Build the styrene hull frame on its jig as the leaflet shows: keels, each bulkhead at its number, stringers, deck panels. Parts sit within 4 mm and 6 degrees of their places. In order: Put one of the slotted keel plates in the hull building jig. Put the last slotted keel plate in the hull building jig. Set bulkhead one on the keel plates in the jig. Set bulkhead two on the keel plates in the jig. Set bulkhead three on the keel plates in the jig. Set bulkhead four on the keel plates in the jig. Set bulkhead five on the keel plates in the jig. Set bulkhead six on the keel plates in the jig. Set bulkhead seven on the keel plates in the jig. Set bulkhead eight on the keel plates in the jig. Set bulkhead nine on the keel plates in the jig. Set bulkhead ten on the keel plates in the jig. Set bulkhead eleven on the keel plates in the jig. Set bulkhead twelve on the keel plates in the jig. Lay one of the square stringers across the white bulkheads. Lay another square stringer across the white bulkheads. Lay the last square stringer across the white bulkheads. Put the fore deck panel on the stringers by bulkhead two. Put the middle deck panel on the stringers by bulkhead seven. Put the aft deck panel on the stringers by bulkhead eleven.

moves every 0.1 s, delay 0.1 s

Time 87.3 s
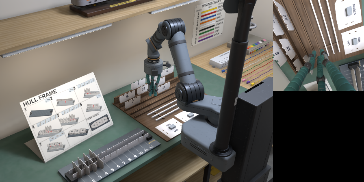C531 R527751661501600499586499448018e544641615

R512498555501516501500
R511498555501515500500
R511499555501514500500
R510499553502512501500
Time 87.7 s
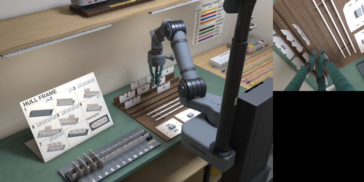C531 R532750682501600499573498432018e547651632

R510500549502509501500
R508500542501506501500
R506502535501503501500
R505504527
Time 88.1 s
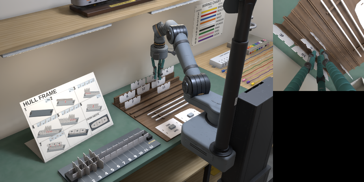C531 R535750701500600499566499425018e552662646

R503506518501501500500
R501505510
R500503504
hold
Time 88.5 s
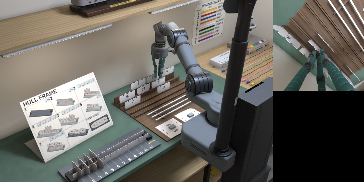C531 R536753706500600499565499424018e553667651

hold
hold
hold
R500505501500500500507
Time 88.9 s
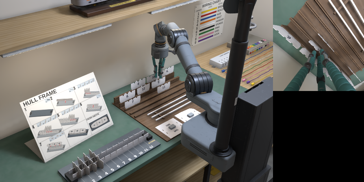C531 R536753706500600500565500424018e553667650

R500511501
R500515501
R500515500
R500513500
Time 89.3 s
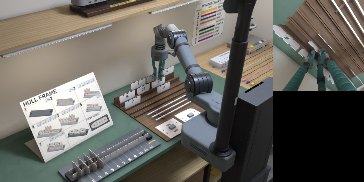C531 R536758706500600500565499424025e552670651

R499509500
R499505500
hold
hold
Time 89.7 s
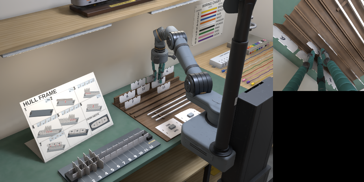C531 R536761706500600500565500424025e552671652

hold
R500500500500500500475
hold
hold
hold
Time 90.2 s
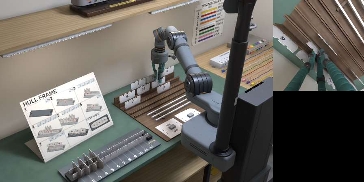C531 R536761706500600500565500424011e552671651

hold
hold
hold
hold
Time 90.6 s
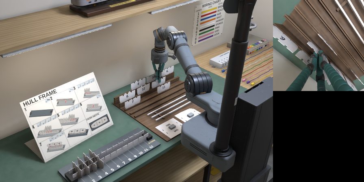C531 R536761706500600500565499424006e552671652

R500494501
R500485501
R501477499
R503473497
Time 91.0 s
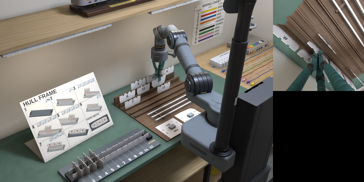C531 R536754706500600500566500424005e553668651

R510477488e504478485
R519486476500499500500e505471477
R518494463500498500500
R509498453499495499500
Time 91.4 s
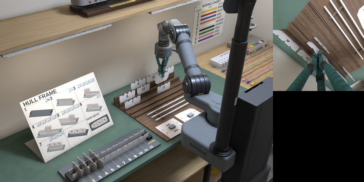C531 R543748694499600501567501426005e555655641

R497500448499491499500
R487501447499488499500
R482501447499485498500
R480500447499484498500
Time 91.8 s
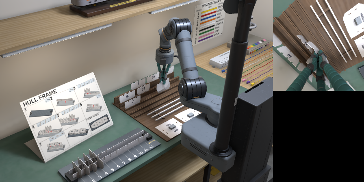C531 R537748671500600501580500440005e551644624

R480500448499484499500
R480501448499484500500
R480501448499484500500
R479501448499484499500
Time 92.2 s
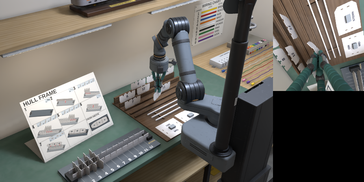C531 R529748648500600501592500462005e546637608

R478500449499484499500e487492464
R477500450499484500500e487494464
R476500450499484500500e488495467
R475500451499484499500
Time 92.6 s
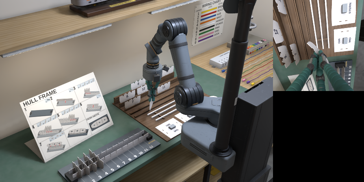C531 R519749626501600500599499485005e541633592

R474501451499484499500
R473501452499484500500
R472500452500484500500
R471500452500484500500
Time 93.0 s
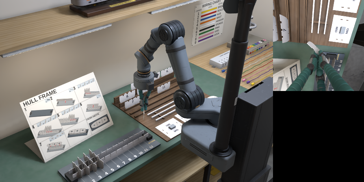C531 R509749608501600501600499506005e536632578

R470501453499484500500
R469501454499484501500
R468500455499485501500
R468500454499485500500
